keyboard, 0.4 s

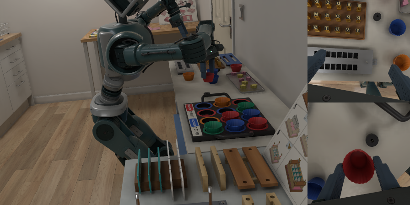R 201 449 1489, -1 100 0, -70 -1 -71, 50. L 142 334 1911, 37 93 -6, -15 -1 -99, 110. Base. Camera 1403, -4 35 94, 100 10 0

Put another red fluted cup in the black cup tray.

R> d46 s84 x2
